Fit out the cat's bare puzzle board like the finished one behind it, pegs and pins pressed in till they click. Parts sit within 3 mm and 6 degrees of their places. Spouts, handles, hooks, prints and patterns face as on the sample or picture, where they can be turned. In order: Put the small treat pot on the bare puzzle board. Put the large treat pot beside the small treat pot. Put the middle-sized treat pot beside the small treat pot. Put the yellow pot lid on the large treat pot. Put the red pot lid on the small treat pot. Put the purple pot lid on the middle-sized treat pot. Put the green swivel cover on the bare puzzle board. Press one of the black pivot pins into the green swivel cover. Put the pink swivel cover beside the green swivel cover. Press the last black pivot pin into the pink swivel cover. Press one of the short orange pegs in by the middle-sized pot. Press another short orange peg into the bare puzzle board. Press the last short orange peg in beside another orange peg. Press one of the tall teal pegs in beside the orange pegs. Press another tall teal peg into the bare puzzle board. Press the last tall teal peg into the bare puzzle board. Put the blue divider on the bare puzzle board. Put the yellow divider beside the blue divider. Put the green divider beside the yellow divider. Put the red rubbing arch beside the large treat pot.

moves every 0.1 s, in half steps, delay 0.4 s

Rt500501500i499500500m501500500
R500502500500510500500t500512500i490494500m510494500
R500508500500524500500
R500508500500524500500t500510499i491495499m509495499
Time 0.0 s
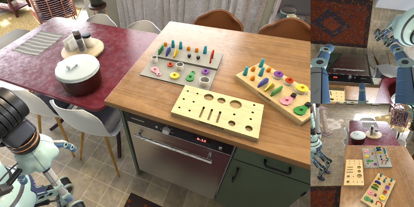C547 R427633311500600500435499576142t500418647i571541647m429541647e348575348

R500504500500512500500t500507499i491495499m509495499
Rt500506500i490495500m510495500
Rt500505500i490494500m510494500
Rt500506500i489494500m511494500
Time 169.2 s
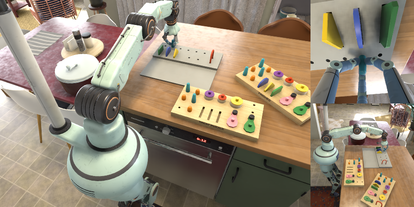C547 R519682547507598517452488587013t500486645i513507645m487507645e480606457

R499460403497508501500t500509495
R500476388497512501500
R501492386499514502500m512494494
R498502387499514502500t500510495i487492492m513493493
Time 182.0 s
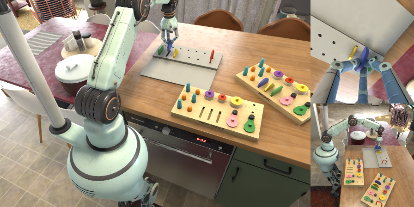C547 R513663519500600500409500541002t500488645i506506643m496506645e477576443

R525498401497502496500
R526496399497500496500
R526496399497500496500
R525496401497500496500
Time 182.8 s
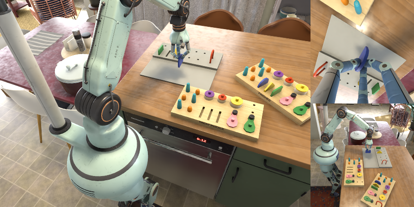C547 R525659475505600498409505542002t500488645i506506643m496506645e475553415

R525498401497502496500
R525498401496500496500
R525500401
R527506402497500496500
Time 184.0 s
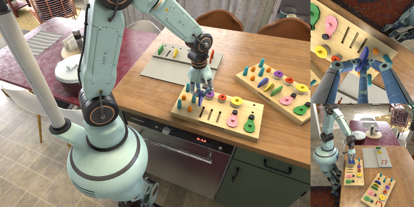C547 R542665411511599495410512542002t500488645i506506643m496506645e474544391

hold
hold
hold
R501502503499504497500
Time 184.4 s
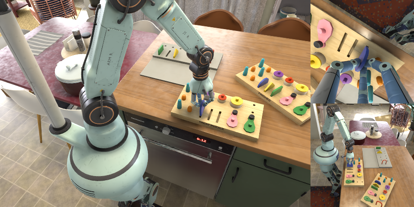C547 R543674408511599495410512542002t500488645i506506643m496506645e480547392

R501504503501508494500
R499506502
R500506500501502498500
R500508500
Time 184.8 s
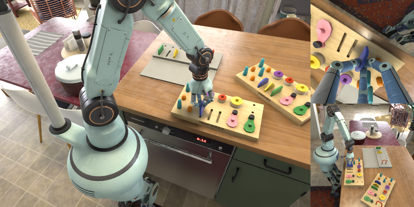C547 R543675408511599495410513542002t500488645i506506643m496506645e480547392

R500508500
R496504503
R494502504
R495502502501500503500
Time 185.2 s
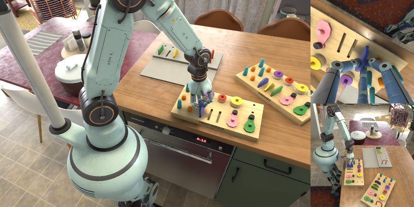C547 R543676408514599495412515545002t500488645i506506643m496506645e480547393

R497502501504500506500
R507504495507500517500
R515506492512500526500
R513506496510500521500
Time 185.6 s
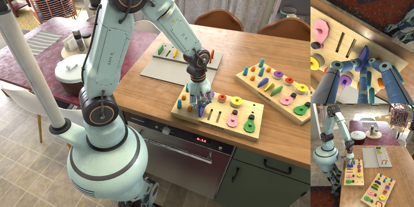C547 R542677409514599495412515545001t500488645i506506643m496506645e480547393

hold
hold
hold
R501506498
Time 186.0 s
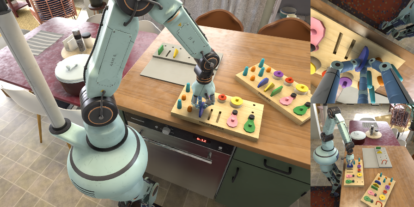C547 R543678408501600501411500546001t500489645i506506643m496506645e485549392

R501510498
R501514498
R500516500
R500520500
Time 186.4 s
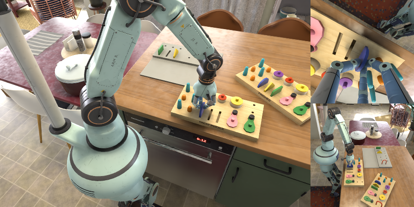C547 R544678408499600502411498546001t500489645i506506643m496506645e487550392

R501520498
R501516498
Rt500531477
R500506500
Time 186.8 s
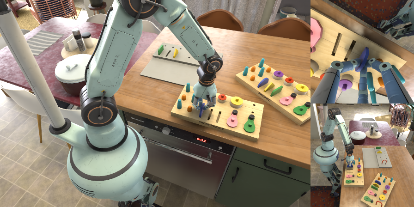C547 R544680408499600502411498546001t500489645i506506643m496506645e488551392

R500500500
R498498499
hold
hold
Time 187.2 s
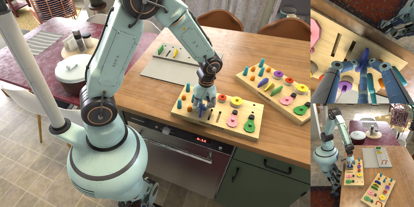C547 R544681408499600502411498546001t500489644i506506643m496506645e489551392

Rt500525484i474483476m529480472
Rt500509496i490493494m511492493
Rt500499500i501500500m499500500
Rt500497500i502501500m498501500
Rt500496499i504502499m497502499
Rt500490500i509504501m488505500
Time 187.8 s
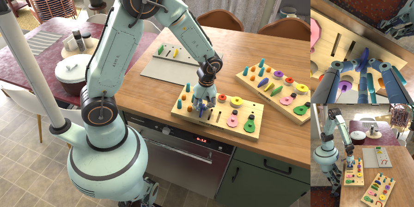C547 R544680408499600502411498546002t500489645i506506643m496506645e488551392

Rt500490501i509504503m486505501
R502500501t500496501i508503503m489503501
R502498501t500500501i505501502
R500484500
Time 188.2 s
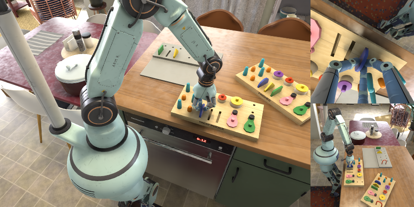C547 R544680408499600502411498546008t500485645i508508643m494508645e488551392

R499468502
R496452513
R494444530
R489452562
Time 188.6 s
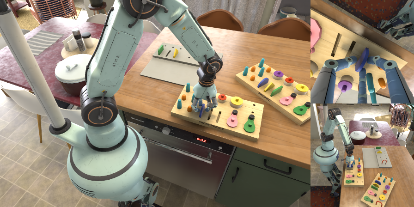C547 R544680408499600502411498546028t500477646i518511646m481512646e488551392

R485470589
R480484602
R481492605500498500500
R482498603
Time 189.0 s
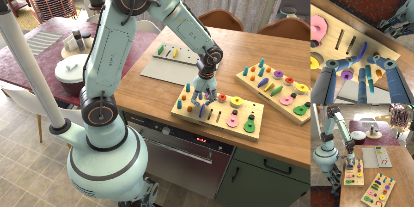C547 R543670411499600502411499546029t500477647i519511647m480512646e482548391

R480500602502498501500
R481500605502498501500
R481500605
R481500605
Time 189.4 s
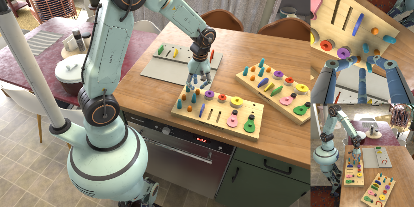C547 R539666432500600501411499545029t500477647i519511647m480512646e479548398

R482500603500498500500
R480500606
R480500606502498501500
R481500605
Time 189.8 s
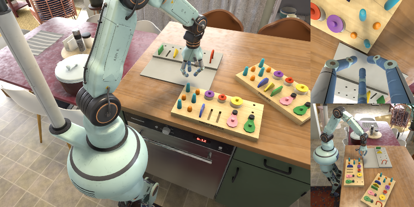C547 R535666455499600500410499544029t500477647i519511647m480512646e480552408

R481500605500498500500
R480500602
R480502606
R480506606503498499500
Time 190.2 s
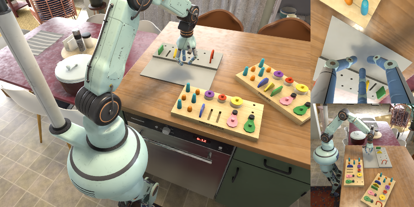C547 R530666478499600500410499543029t500477647i519511647m480512646e481559420

R482510603
R484520599
R484536590
R489552557
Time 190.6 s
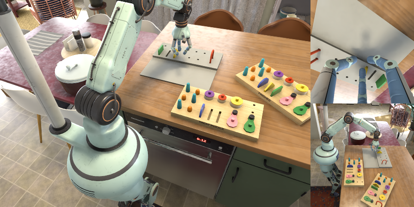C547 R526666501499600499409500542029t500477647i519511647m480512646e482570434

R496562527
R501552507
R502536501
R500516500
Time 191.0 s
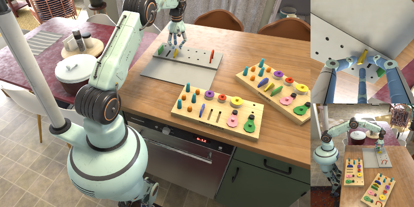C547 R522671522500600499409500542029t500477647i519511647m480512646e483587447

R500506500
hold
hold
Rt500505500i496498500m503498500
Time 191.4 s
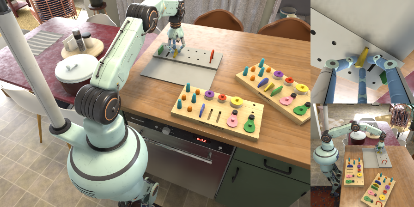C547 R521682526500600500409500542029t500477647i519511647m480512646e483594451

hold
Rt500505500i496497500m503498500
Rt500505500i496497500m503498500
Rt500505500i496497500m503498500
Rt500505500i495498500m503498500
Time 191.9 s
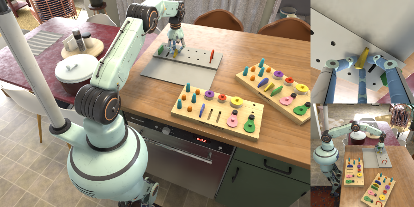C547 R521682526500600500409500542027t500478647i518511647m481512646e484594451

Rt500501500i499500500m504498500
Rm504498500
Rm504497500
Rm504497500
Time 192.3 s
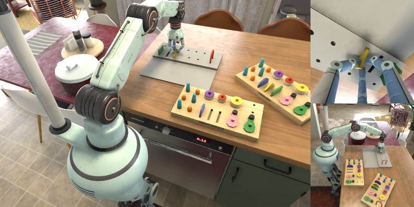C547 R521682526500600500409500542016t500485647i514508647m485509646e484594451

Rm505497500
Rm505496499
Rt500500499m506496499
Rm506495499
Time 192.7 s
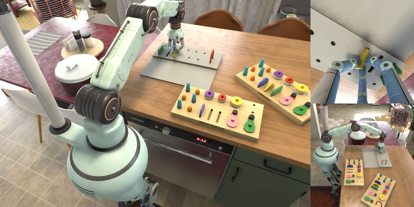C547 R521682526500600500409500542013t500485647i513508647m488508647e484594451

Rt500515493i483490490m517489488
Rt500528483i468481474m530481471
Rt500536473i463478461m536477456
R500496500t500535474m535477459
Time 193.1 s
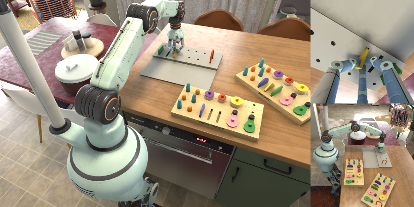C547 R521682526500600500409500542011t500485647i513508647m491506648e484594451

R500492500i466479463m535477458
R501480498
R500466496
R504448482
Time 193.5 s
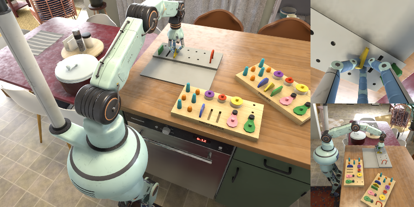C547 R521682526500600500409500542002t500487646i506505644m497505645e484594451

R509438464
R515444434498500499500
R521458410
R522472397498500499500
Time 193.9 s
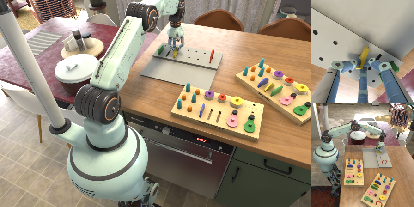C547 R521678526500600500409500542001t500488645i506505644m497505645e483592450

R523482395497500496500
R525488396
R526492394497500496500
R525494396497500496500
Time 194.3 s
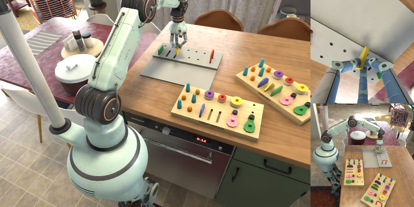C547 R525667512500600500409500542001t500488645i506505644m497505645e483577440

R525494396497500496500
R524492394497500496500
R524492394497500496500
R526494394496502498500
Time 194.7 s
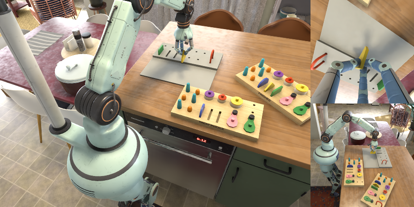C547 R530664489503600499409503542001t500488645i506505644m497505645e481563426

R526494394495502497500
R525492396496500496500
R525492396
R523494395497500496500
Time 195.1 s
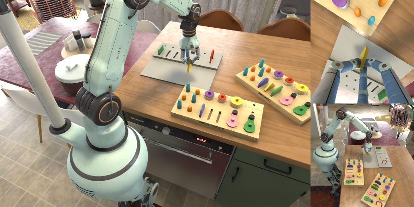C547 R536662466505600499409505542001t500488645i506505644m497505645e480554413

R525494396
R525498396497500496500
R525504396497502496500
R523520400497502496500
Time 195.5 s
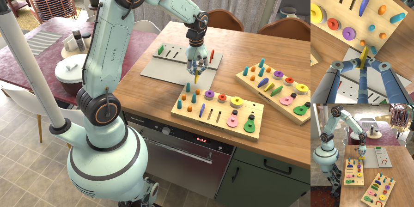C547 R542660443507600497410508542001t500488645i506505644m497505645e478549402

R523536409497500496500
R518550433
R510558458
R505550480
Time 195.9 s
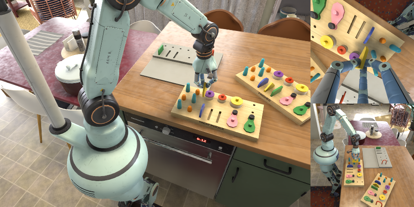C547 R547660420510599496410510543001t500488645i506505644m497505645e476546393

R503534495
R500516500
R497506501
hold
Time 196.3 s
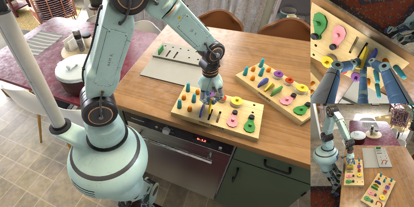C547 R551670405511599496410512543001t500488645i506505644m497505645e482548391

hold
R499502502499504497500
R501504503500506496500
R501506503501504498500
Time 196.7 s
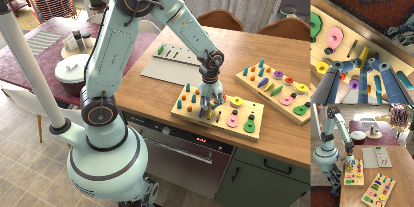C547 R551675404511599495410512543001t500488645i506505644m497505645e485549391

R500506500
R501506498
R498508499
R496506503
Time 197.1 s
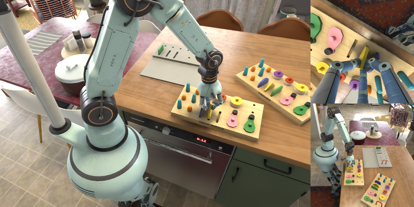C547 R551675404513599495412514545001t500488645i506505644m497505645e485549392

R494502504
R495500502502500501500
R497502501504500506500
R506504496507500517500
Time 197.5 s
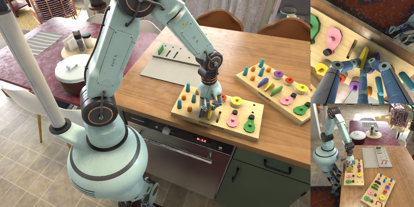C547 R551677404512599495412513545001t500488645i506505644m497505645e486550392

R515508492512500526500t500533476
R513508493510500521500
R505506498
hold
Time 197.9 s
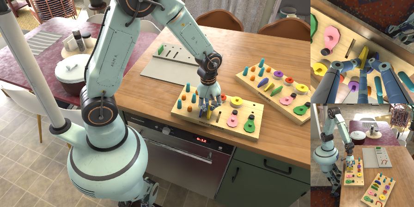C547 R551677404511599496412512545001t500488645i506505644m497505645e486550392

hold
R501508498
R501514498
R498518499
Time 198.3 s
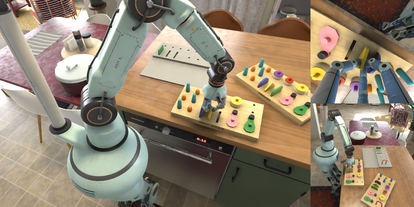C547 R552678404499600502411498546001t500488645i506506644m497506645e492553390

R499520497
R497524496i467478464
R496528494
R496526494
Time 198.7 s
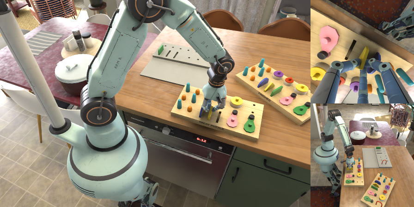C547 R553678404499600502411498546001t500489645i506506644m497506645e493553390

hold
R498506499
R498498499
hold
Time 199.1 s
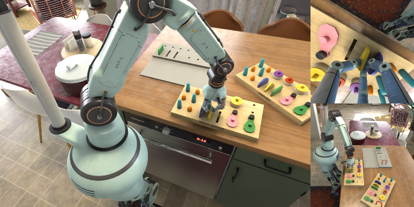C547 R553680404499600502411498546001t500489645i505506643m496506645e494554391

R498498499
hold
hold
Rt500518490i480487485m521486483
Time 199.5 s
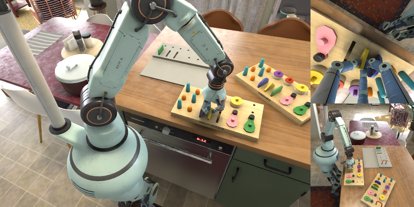C547 R552681404499600502411498546001t500489645i506506644m497506645e494554391

Rt500501500i499500500m501500500
Rt500498500i501501500m498501500
Rt500496499i503502499m497501499
Rt500491499i508504500m488505499
Rt500489500i509504501m488504500
Rt500494501i509503502m489504501
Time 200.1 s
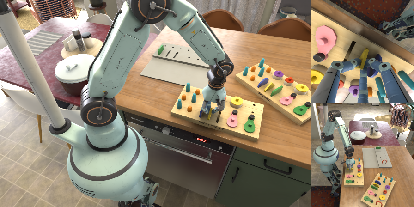C547 R552681404499600502411498546002t500488645i506506644m496506646e494554391

Rt500499501i506501502m494501501
R500492500t500501501
R500478500
R498458504
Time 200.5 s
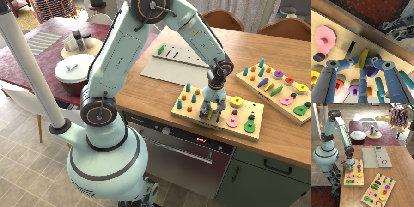C547 R552681403498600502411498546021t500478645i513510645m486510645e494554391

R495442511
R487442534i501500500
R474456565
R465474588
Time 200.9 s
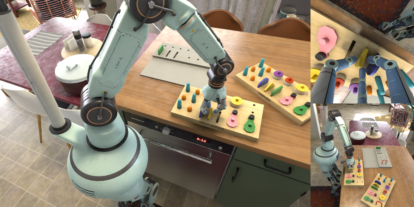C547 R552678404498600502411498546029t500477646i519511646m481511646e492553390

R460488598
R461498599
R461502599502498501500
R460502598
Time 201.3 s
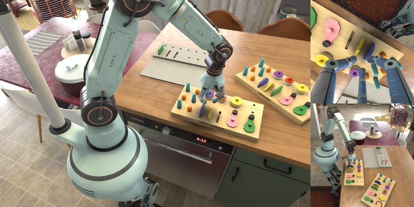C547 R549667411499600502411498546029t500477646i519511646m481511646e484549391

R460502598
R460504598500498500500
R462504597
R461502599
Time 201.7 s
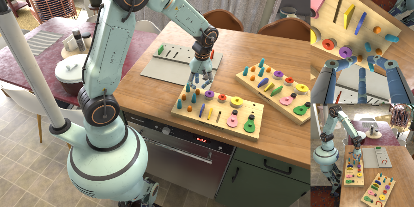C547 R541666433499600501411498545029t500477646i520511646m481511646e480549399

R461502599
R461504597502498501500
R460504598
R461502599500498500500
